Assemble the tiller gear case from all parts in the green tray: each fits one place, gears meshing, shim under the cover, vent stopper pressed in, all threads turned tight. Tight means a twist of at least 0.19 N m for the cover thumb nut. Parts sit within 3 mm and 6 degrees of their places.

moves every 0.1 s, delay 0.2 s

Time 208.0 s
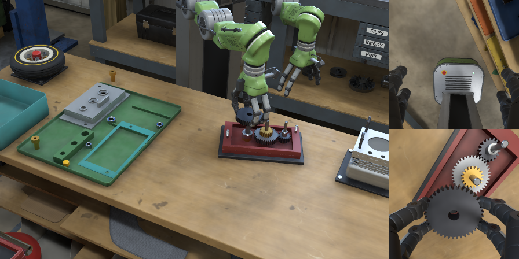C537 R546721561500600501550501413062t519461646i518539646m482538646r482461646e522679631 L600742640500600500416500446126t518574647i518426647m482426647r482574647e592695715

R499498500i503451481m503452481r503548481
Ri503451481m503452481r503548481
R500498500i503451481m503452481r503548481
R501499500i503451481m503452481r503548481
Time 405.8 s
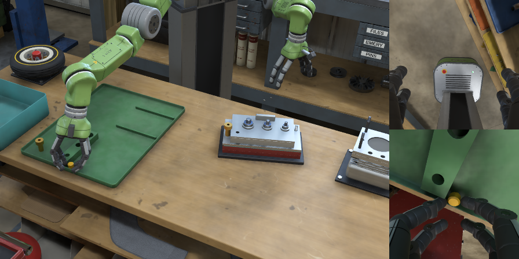C537 R416741525483594469599517498018t518483646i518517647m482517647r482482647e464668611 L592736644500600500416500446126t518574647i518426647m482426647r482574647e584690719

R501503502t500499501
hold
hold
Rt500501501i500497500m500497500r500503500
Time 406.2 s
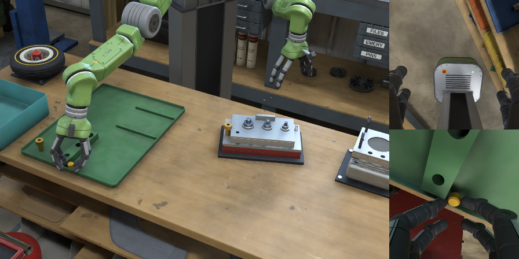C537 R416741525483594469598517498018t518483646i518517647m482517647r482482647e464668610 L593736644500600500416500446126t518574647i518426647m482426647r482574647e584690718

Rt500504501i500495500m500495500r500505500
Ri500495500r500505500
R502504502t500499500i500499500m500495500r500506500
Rt500499500m500495500r500506500
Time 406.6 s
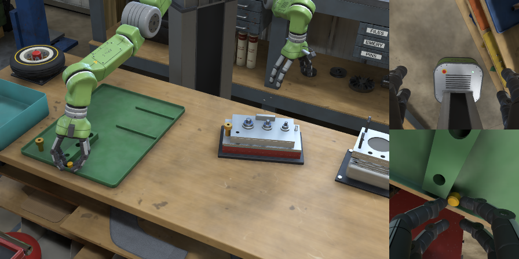C537 R416741525483594469598517498015t518484647i518515647m482514647r482485647e464668610 L593736644500600500416500446126t518574647i518426647m482426647r482574647e584690718

Ri500500499m500495500r500506500
Rm500495500r500506500
Rm500495500r500505500
Rt500503499i500495498m500497498r500504498
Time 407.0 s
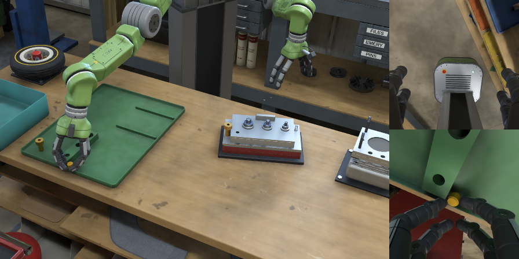C537 R416741525483594469598518498016t518484647i518515647m482509647r482492647e464668610 L593736644500600500416500446126t518574647i518426647m482426647r482574647e584690718

Rt500506498i500490497m500492496r500508496
Rt500508497i500487496m500489494r500511494
Ri500489496m500490495
hold
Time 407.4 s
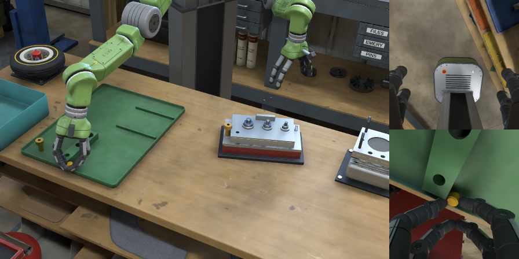C537 R416741525483594469598518498014t518484646i518514646m482507646r482494647e464668610 L593736644500600500416500446126t518574647i518426647m482426647r482574647e584690718

hold
R501501501
R500499501
R501499500
R503499500
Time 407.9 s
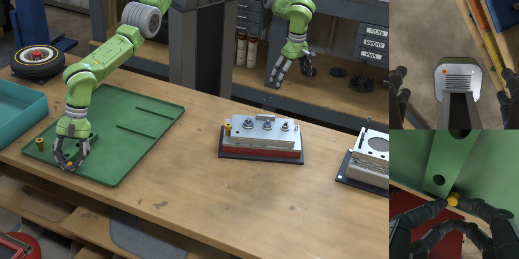C537 R416741525483594469598517498012t518484646i518513646m482506646r482495646e464668610 L593736644500600500416500446126t518574647i518426647m482426647r482574647e584690718

R505500500
R506500500
R507500500
R507500500
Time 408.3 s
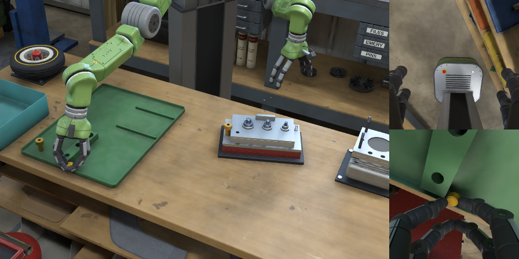C537 R417741524483594469599517498012t518484646i518513646m482506646r482495646e464667610 L592736644500600500416500446126t518574647i518426647m482426647r482574647e584690719

R507500501
R507500501
hold
Rt500506498i500493497m500493497r500507496
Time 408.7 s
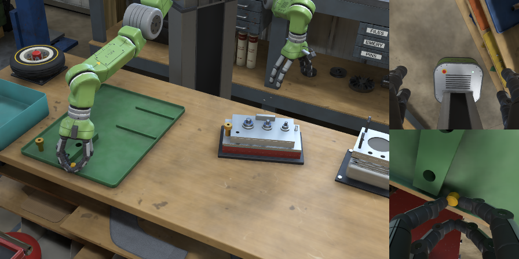C537 R419741524483594469599517498012t518484646i518513646m482506646r482495646e466669610 L593736644500600500416500446126t518574647i518426647m482426647r482574647e584690719

Rt500502499i500497499m500497499r500503499
Rt500499500i500501500m500501500r500499500
Rt500499500i500501500r500499500
R501499502t500498500i500502500m500502500r500498500
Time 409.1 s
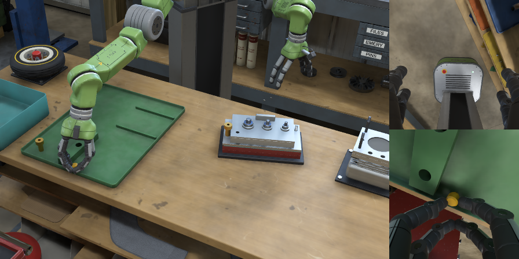C537 R420741524483594469599517498013t518484646i518513646m482506646r482495646e466669611 L593736644500600500416500446126t518574647i518426647m482426647r482574647e584690719

Rt500498500i500503500m500502500r500498500
Rt500495500i500505500m500506500r500494500
Rt500495500m500510500r500489500
Rt501495500r500490500
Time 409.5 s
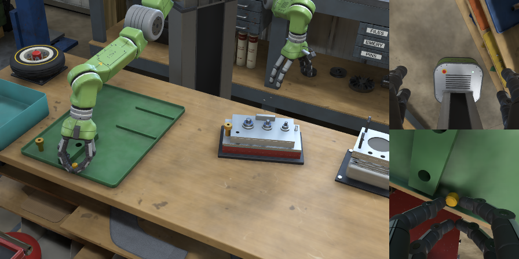C537 R420741524484594469599517498017t518482646i518514646m482508646r482493646e466670611 L593736644500600500416500446126t518574647i518426647m482426647r482574647e584690719

Rt501496500r500493500
Rt501497501
Rm500502501
Rt500499501
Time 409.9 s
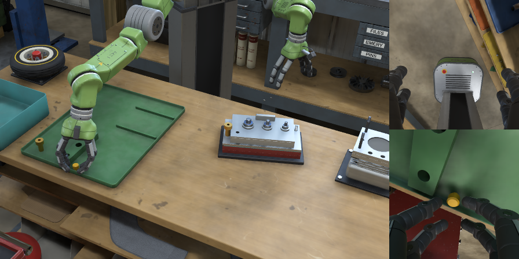C537 R420742524484594469599517498027t519476646i518519646m482518646r482482646e466670611 L593736644500600500416500446126t518574647i518426647m482426647r482574647e584690719

Rr500499500
Rt499500500
hold
R500501502500501499500t500501500
R500502502500502498500t500501500
R501503502
Rt500501500
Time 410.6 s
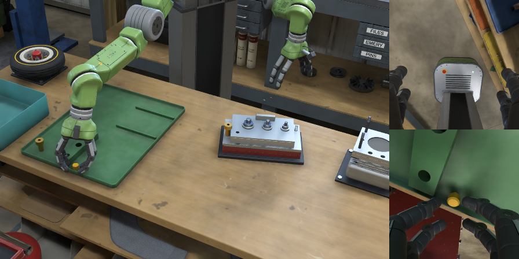C537 R420741524484594469599516497028t518475647i518519646m482520647r482480646e466669611 L593736644500600500416500446126t518574647i518426647m482426647r482574647e584690719

hold
Rt500503500i500498500m500496499r500502500
Rt500505500i500496500m500494499r500504500
Rr500504500
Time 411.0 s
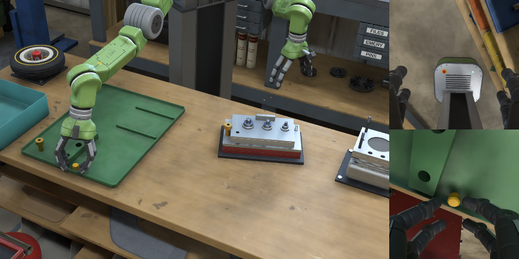C537 R420742524484594470599516496027t518476646i518519646m482520647r482480646e466668610 L593736644500600500416500446126t518574647i518426647m482426647r482574647e584690718

Rt500505500i500496500m500495500r500504500
Rt500505500i500496500m500496500r500504500
Ri500496500m500496500r500504500
Rt500505500i500496500m500496500r500505500
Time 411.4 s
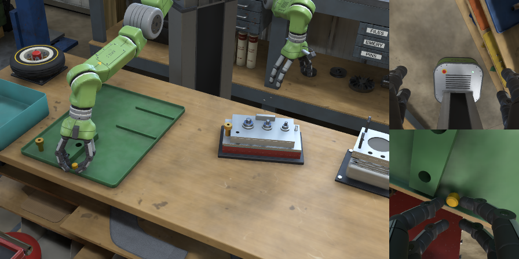C537 R420741524484594470599516496019t518479647i518515646m482514646r482485646e466668610 L593736644500600500416500446126t518574647i518426647m482426647r482574647e584690718

Rt500505500i500499500m500496500r500505500
Rt501500500i500501500m500496500r500505500
Rm500496500r500505500
Rm500496500r500505500
